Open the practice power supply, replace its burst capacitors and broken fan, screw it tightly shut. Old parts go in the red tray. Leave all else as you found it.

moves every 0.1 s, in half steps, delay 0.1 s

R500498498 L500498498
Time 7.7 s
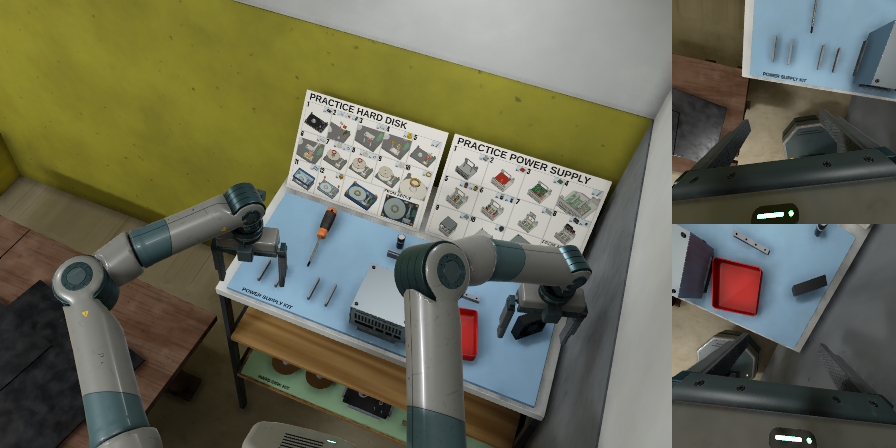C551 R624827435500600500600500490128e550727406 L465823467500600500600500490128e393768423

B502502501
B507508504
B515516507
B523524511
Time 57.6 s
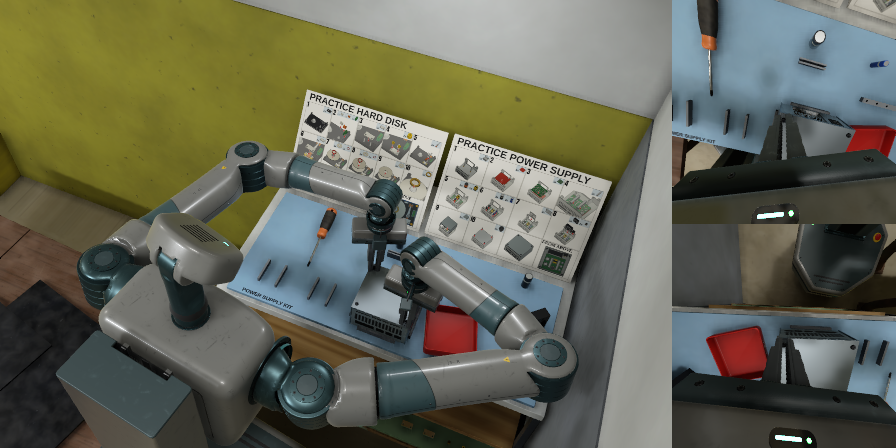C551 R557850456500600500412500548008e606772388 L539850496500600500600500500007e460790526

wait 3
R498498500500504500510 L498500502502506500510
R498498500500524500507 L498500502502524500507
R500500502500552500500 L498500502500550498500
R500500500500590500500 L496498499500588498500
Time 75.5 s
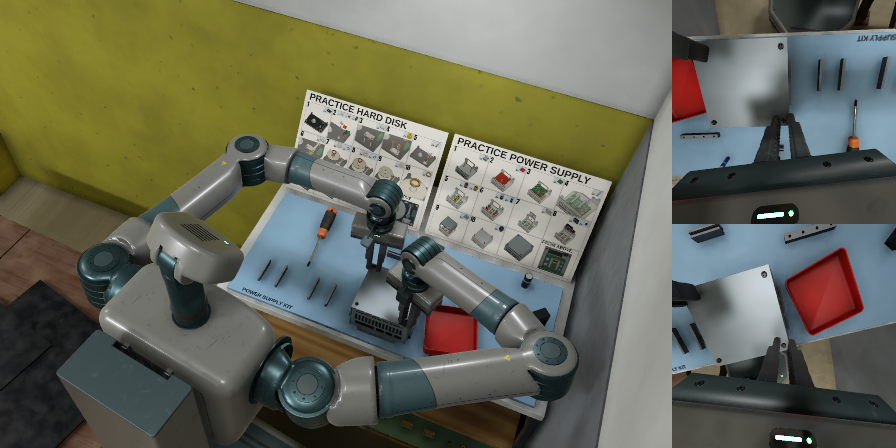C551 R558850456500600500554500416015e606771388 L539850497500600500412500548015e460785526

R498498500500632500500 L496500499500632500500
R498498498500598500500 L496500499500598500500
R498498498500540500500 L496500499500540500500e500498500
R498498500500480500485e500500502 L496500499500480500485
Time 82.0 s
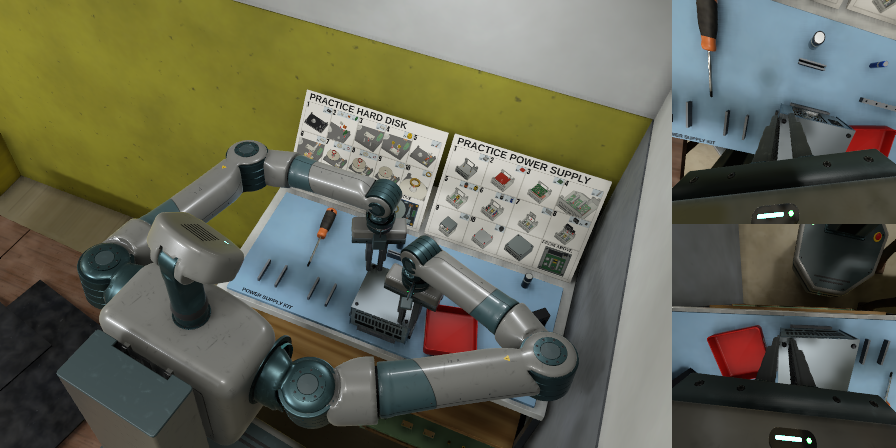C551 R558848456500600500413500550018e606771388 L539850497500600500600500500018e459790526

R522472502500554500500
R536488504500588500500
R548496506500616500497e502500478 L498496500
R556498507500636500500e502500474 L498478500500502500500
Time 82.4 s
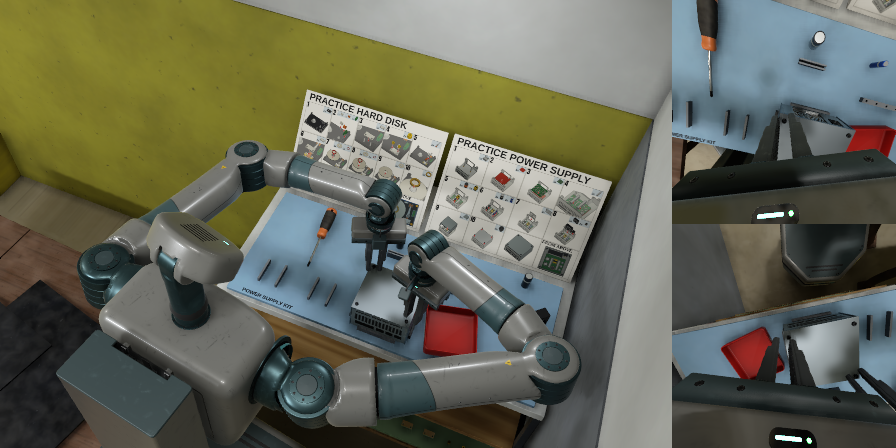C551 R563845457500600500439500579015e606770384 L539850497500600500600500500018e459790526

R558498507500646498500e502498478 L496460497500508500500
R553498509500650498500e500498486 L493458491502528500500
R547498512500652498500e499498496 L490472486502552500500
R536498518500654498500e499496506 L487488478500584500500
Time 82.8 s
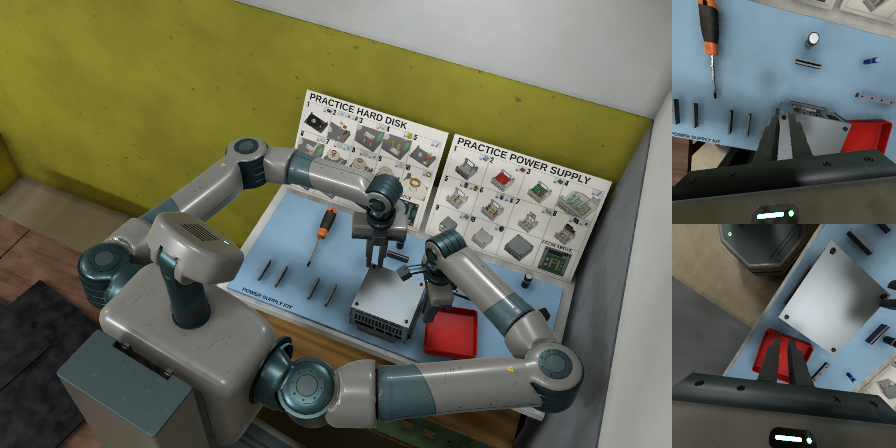C551 R571845458500600500513500599015e606769381 L539845496500600500599500488018e460786526

R527498523500654500500e500500510 L486496473500610500497
R520498526500654500500e499498518 L485498469500630500500
R516498527500654500500e498496522 L483500467500642500500
R514498527500654500500e498496522 L482500463500646500500
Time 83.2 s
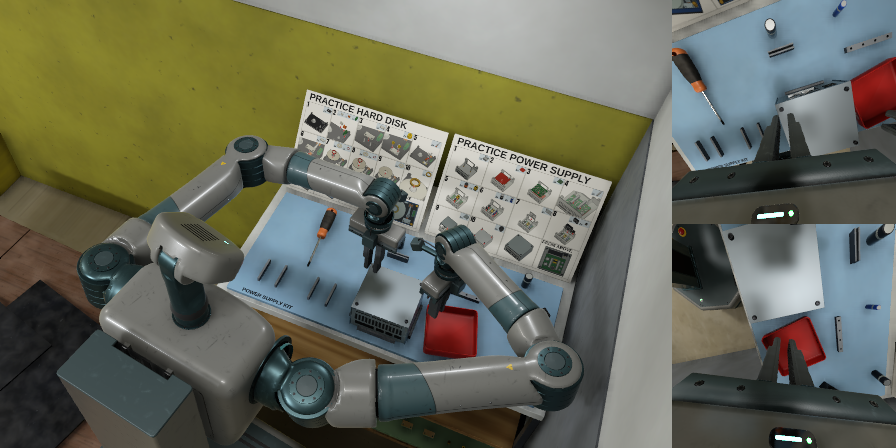C551 R576845462500600500582500557015e606769383 L537845491500600500573500432015e460786526

R512498528500654498500e498494526 L482498463500648500500
R510498528500654498500e497494528 L482498463500650500500
R507498530500654500500e497496528 L483498465500650500500
R505498531500654500500e497496530 L483498465500650500500
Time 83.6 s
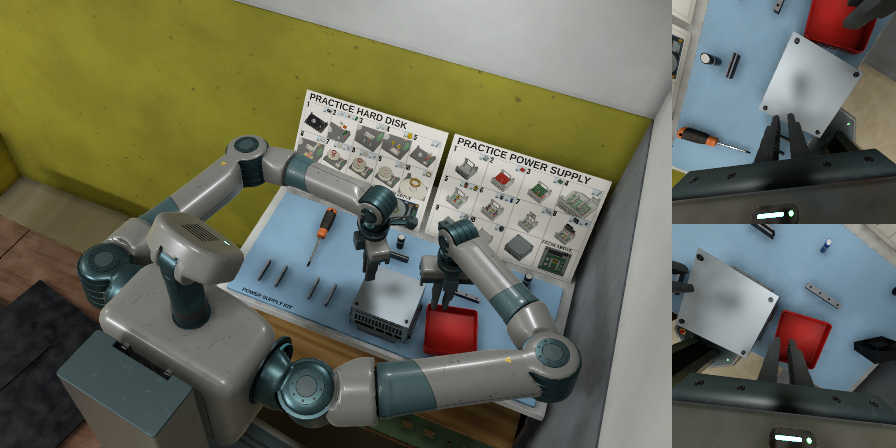C551 R578845466500600500598500478015e606768387 L535845486500600500501500400015e460785526

R501498533500654500500e494492536 L483498465500650500500
R494498536500654500500e494490539 L482498463500650500500
R486498538500654500500e493492541 L482498463500650500500
R477498543500652498500e492490547 L482498463500648500500
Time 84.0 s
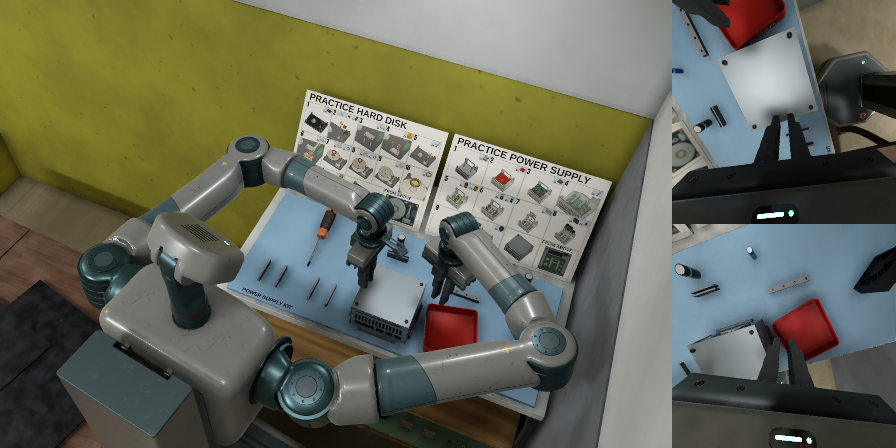C551 R578845472500600500549500413015e605766392 L532845480500600500429500430015e461785525

R469498544500648498500e489490555 L482500463500646500500
R464498547500646498500e486486561 L482500463500646500500
R462498547502642500500e484488560 L481500465500646500500
R465498543502626500500 L483498465500644500500
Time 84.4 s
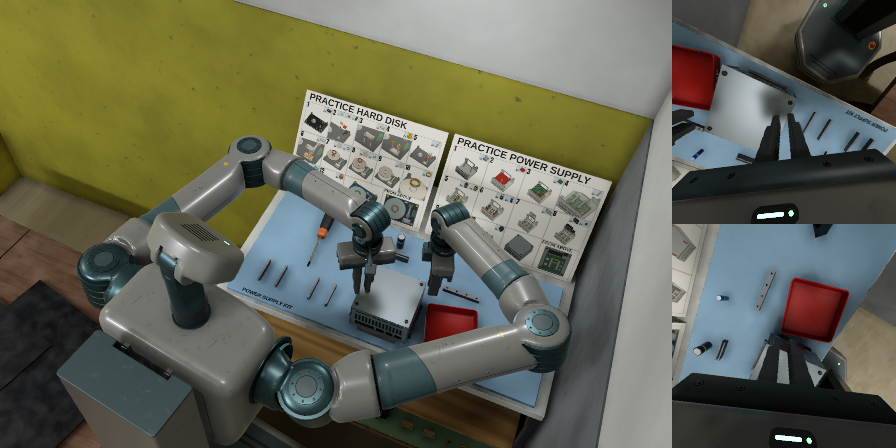C551 R573845479500600500473500404015e603764401 L530845475500600500400500501015e462785525

R468500533502604500500 L483498467500638500500
R478510521500572500500 L486498471500620500500
R486522512500542500500 L488500476500598500500
R493528505 L490512484500566500500
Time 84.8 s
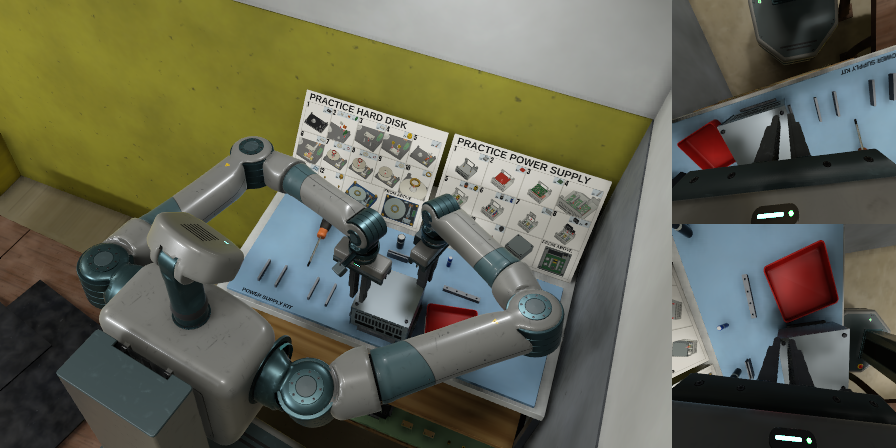C551 R570847483500600500432500427015e602764406 L528845470500600500423500564015e463785524

R495526503 L493524491500538500500
R496518501 L497530495
L496526497
L496518497
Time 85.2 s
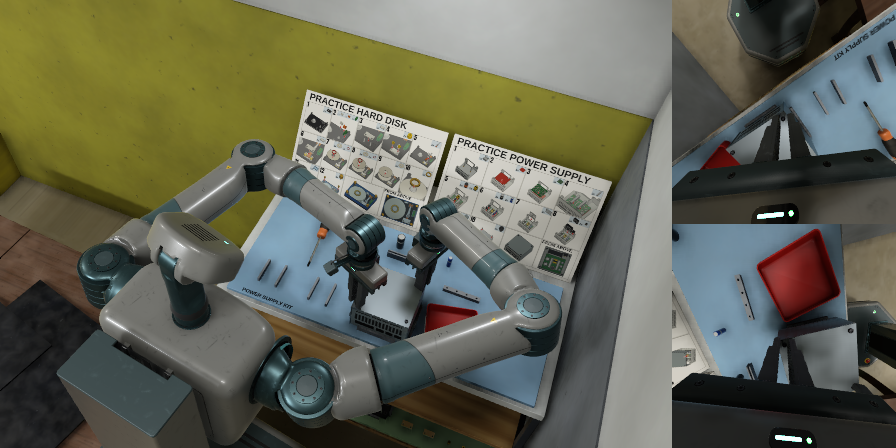C551 R569850484500600500430500429014e602766407 L528849469500600500435500576015e463787523

hold
L498502500
hold
hold
R496500497500500500485 L498500500500500500485
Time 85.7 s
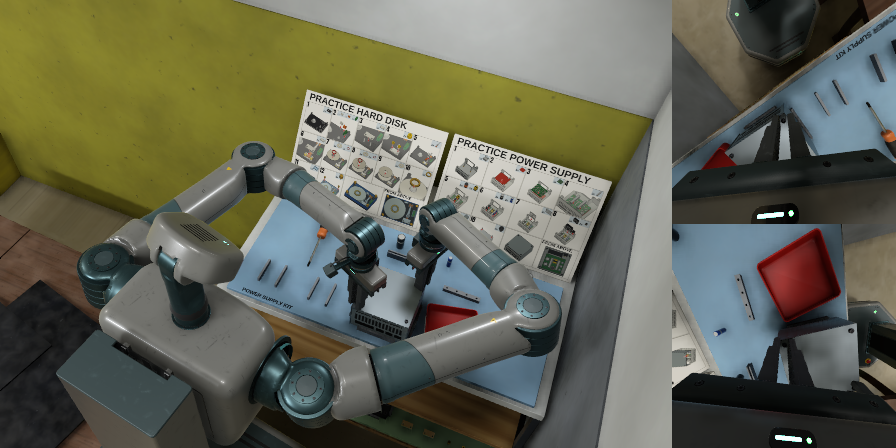C551 R569850484500600500430500429015e602766407 L527850469500600500435500576014e463788523

hold
hold
hold
R500500500500490500500 L498500502500490500500
R500500500500468500500 L498500502500468500500
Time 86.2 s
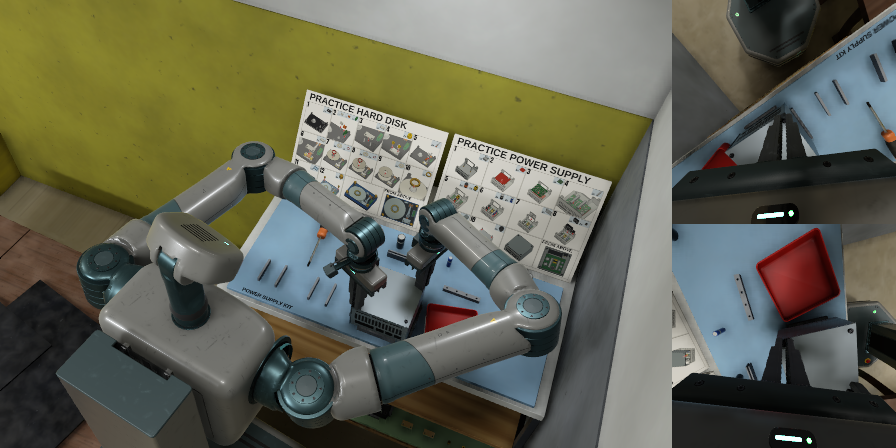C551 R569850484500600500430500429007e602766407 L528850469500600500435500576007e463788523

R500498500500436500500e500502502 L498500502500434500500
R500498500500398500500 L498500502500396500500
R498498500500368500500 L498500502500368500500e498504502
R498498500500352500500 L496500501500352500500
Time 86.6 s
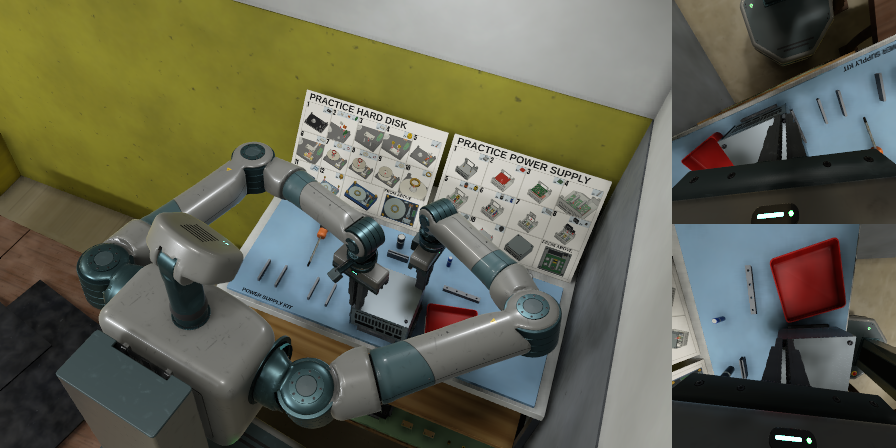C551 R569850484500600500459500409007e602766407 L528850469500600500413500549007e463789523

R498498500500346500500e499504504 L496500501502344500500
R498498500500344500500 L496500501502342500500
R498498498500342498500 L496500501502340500500
R498498498500342498500 L496500501500340500500
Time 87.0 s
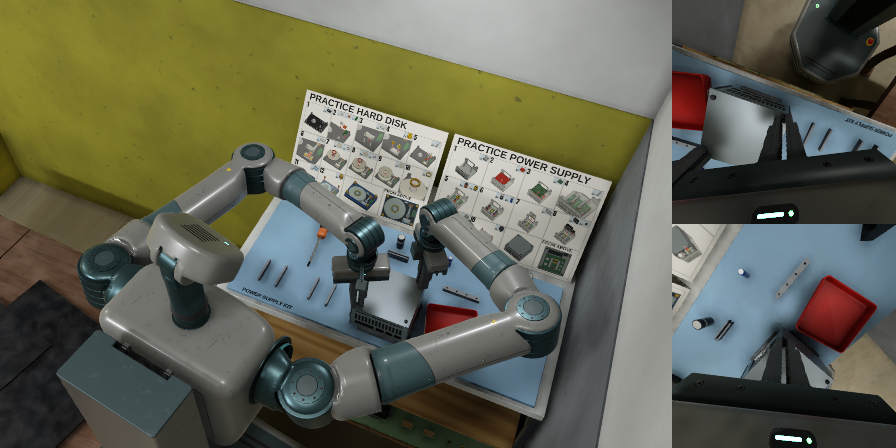C551 R569850484500600500539500408007e602767407 L528850469501600500405500469007e463790523

R498498498500342498500e502508498 L496500501500340500500
R498498498500342500500 L496500501500342502500
R498498498500342500500 L496500501500342502500
R500498498500342500500e499506504 L496500501500342502500
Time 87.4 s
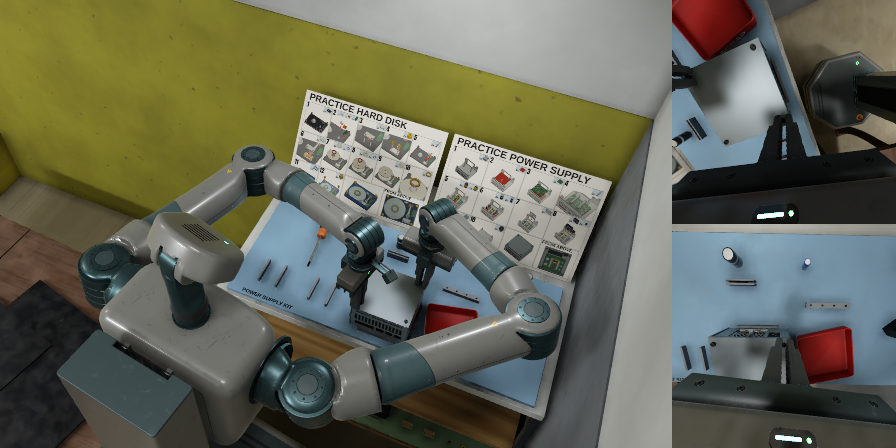C551 R569850484500600500595500469007e602769407 L528850469501600500460500408007e463792523

R500498498500344498500 L496500501500340502500
R500498498500344498500 L494500501500340500500
R500498498500344498500e499506504 L494500501500340500500
R500498498500342498500 L494500499500340500500
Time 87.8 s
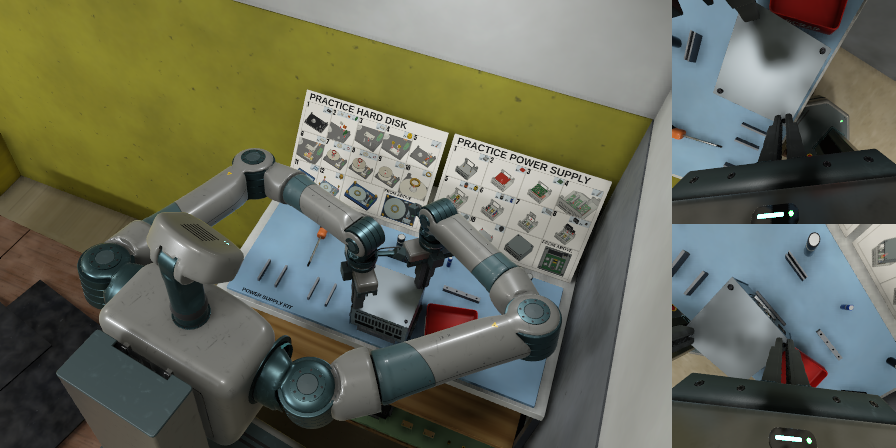C551 R569850484499600500586501550007e602770407 L528850469501600500542500409008e463794523

R502498498500342498500 L494500499500342502500e500512498
R502498498500342498500 L496500499500342502500
R502498498500342498500e499506504 L496500499500342502500
R502498498500356498500 L496500499500354500500e500502500
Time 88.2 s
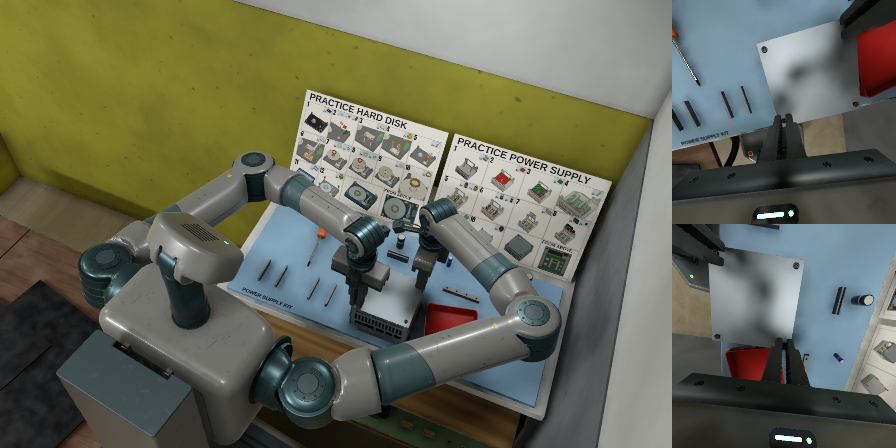C551 R569850484499600500519500598008e603771407 L528850469500600500596500471008e463796522

R502498498500378498500 L496500499500376500500e499480504
R502498498502426498500
R502498500502484498500 L496500499500482500500
R502498500500546498510 L496500499500544500510e499464504
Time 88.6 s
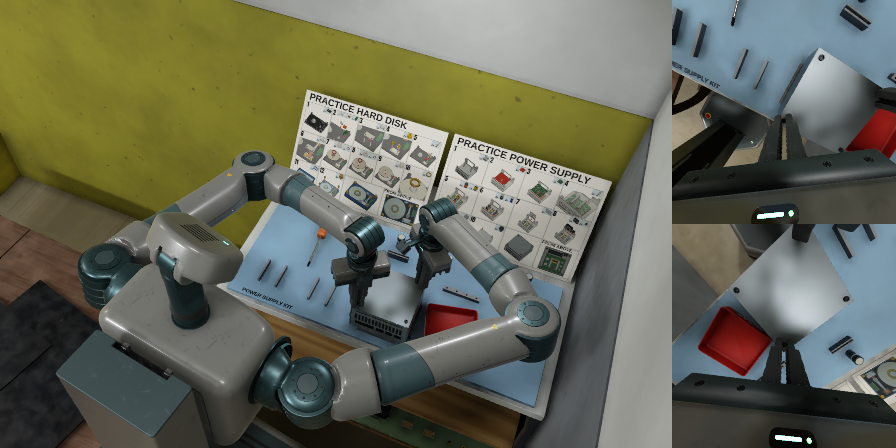C551 R569850484499600500460500591008e603771407 L528850469500600500595500531008e463793523

R502500500500598498507 L496500499500596500507e499456504
R498500500500632498500 L496500499500630500500
R496498497500648500500 L496498499500648500500
R496498499500654500500e497494506 L496498499500654500500
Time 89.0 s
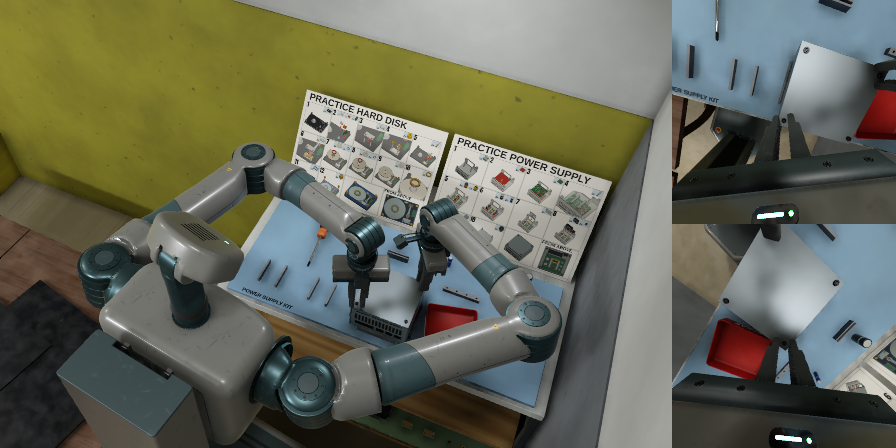C551 R570850484500600500507500600018e603770407 L528850469500600500599500484015e463788523

R496498499500656500500 L498498500500656500500
R498498500500658500500 L498498500500656500500e502492498
R498498500500658500500 L498498500500658500500
R498498500500658500500 L498498500500658500500
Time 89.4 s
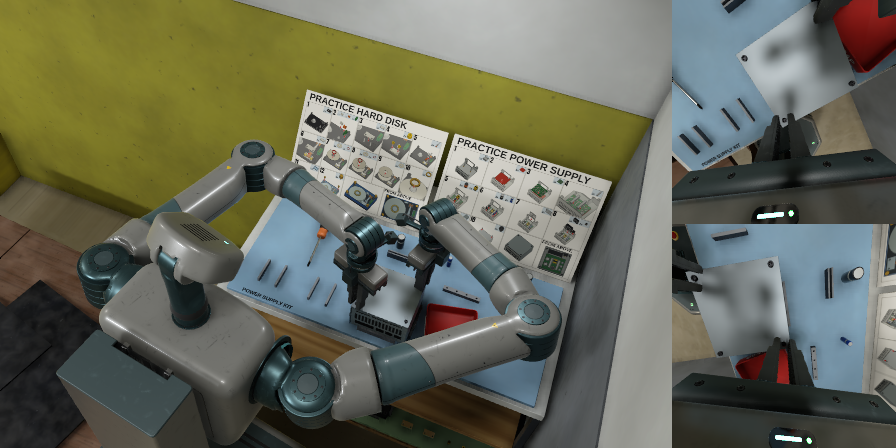C551 R569850484500600500579500561015e602769407 L527850469500600500554500416015e463786524

R498500500500658500500 L498500500500658500500
R498498500500658500500e497496504 L496500499500658500500
R498498498500658500500 L498500500500658500500
R498498498500656500500 L498500500500658500500e502494498
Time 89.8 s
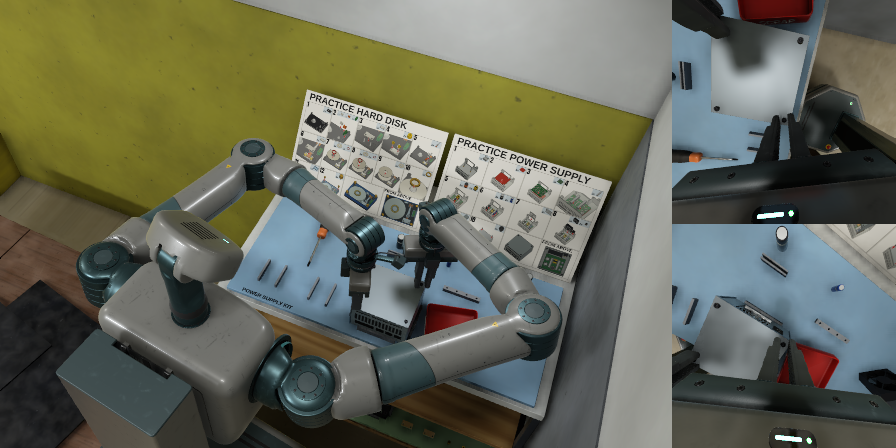C551 R569850484500600500598500481015e602768407 L527850469500600500473500404015e463786524

R496498497500656500500 L498500498500658500500
R498498500500658500500 L498500498500658500500
R496500499500658500500e497498506 L496500497500658500500
R496498499500658500500 L496500497498658500500
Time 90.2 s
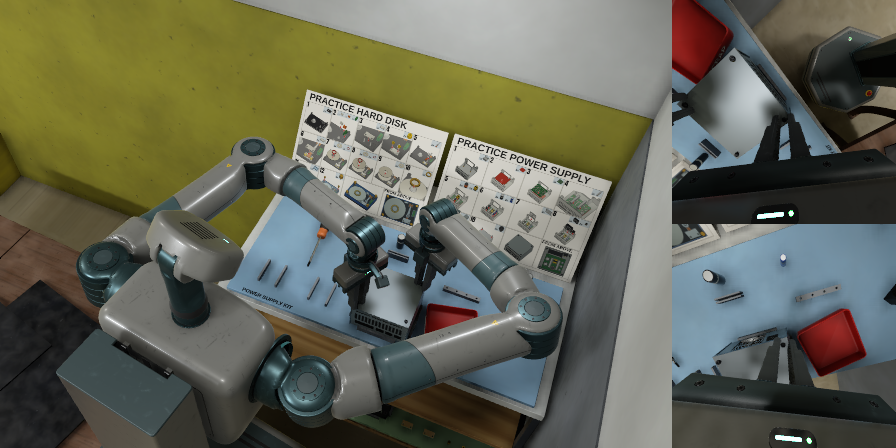C551 R569850484500600500551500414015e602767407 L528850469500600501410500457015e463784523

R496498499500658500500e495490507 L496500497498658500500
R498498500500658500500 L498500498498658500500
R498498500500642500500 L498500498500642500500e502494498
R498498498500618500500 L496500497500618500500
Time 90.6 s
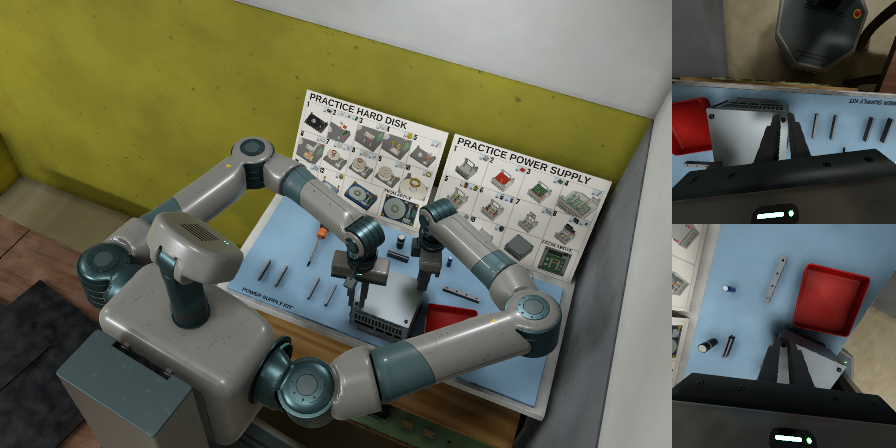C551 R569850484500600500469500405015e602766407 L528850469500600500408500539014e463785524

R498498498500568500500 L496500497500568500500
R498498498500512500485 L496500497500512500485
R498498500500450500500 L496500497500450500500
R498498500500398500500e499504504 L496500499500400500500
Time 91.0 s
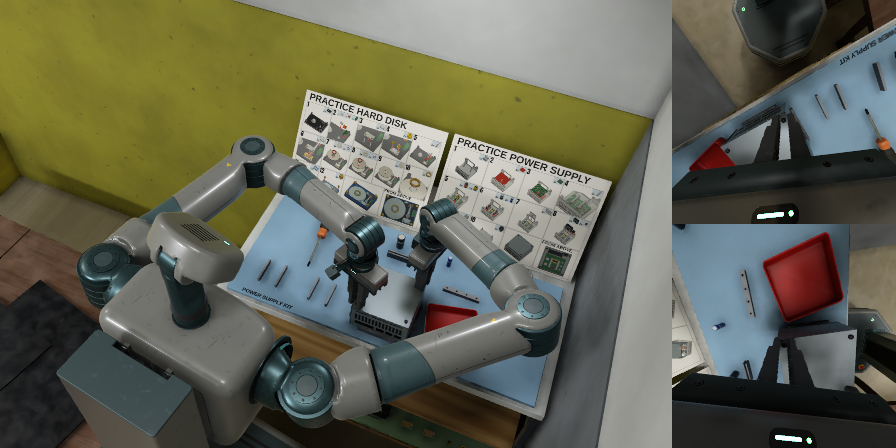C551 R569850484500600500439499421008e602766407 L528850469500600500427500568008e463784524

R498498502500366498500 L496500499500366500500
R498498500500350498500 L496500499500350500500
R498498500500346500500e502510500 L496500499500342500500
R498498500500344500500 L496500499500340500500
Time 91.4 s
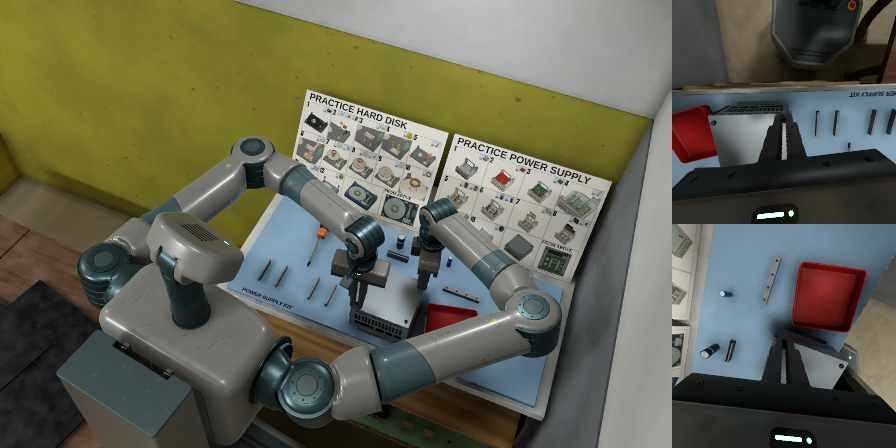C551 R569850484500600500503500400008e602767407 L528850469500600500400500508008e463785524

R498498498500344500500e500508502 L496500499500340500500e498502498
R498498498500342500500 L496500499500340500500
R498498498500342500500 L496500499500340500500
R498498498500342500500e499506504 L496500499500340500500
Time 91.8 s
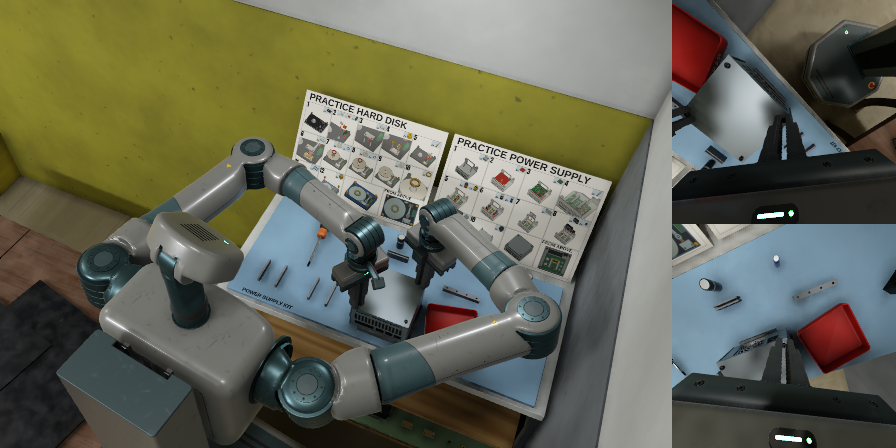C551 R569850484500600500576500436008e602768407 L528850469500600500428500430008e463785524

R499498496500342498500 L496500499500340500500
R499498496500342498500 L496500499500340500500
R501498496500342498500e499508504 L496500499500340500500
R501498496498344498500 L496500499500340500500
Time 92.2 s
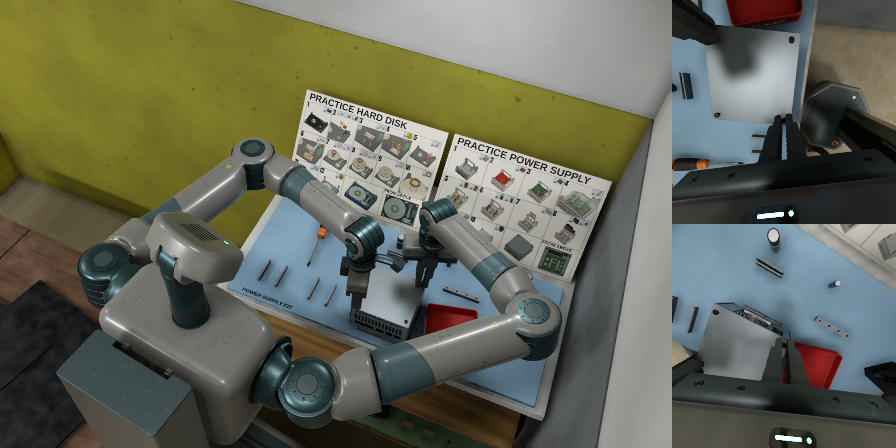C551 R569850484499600501599501515008e602769406 L528850469500600500505500400008e463786523

R501498496498344498500 L496500499500340500500e500504500
R503498496498344498500 L496500501500340500500
R502498498500342498500e499504504 L496500501500340500500
R502498498500342498500 L496500501500340500500
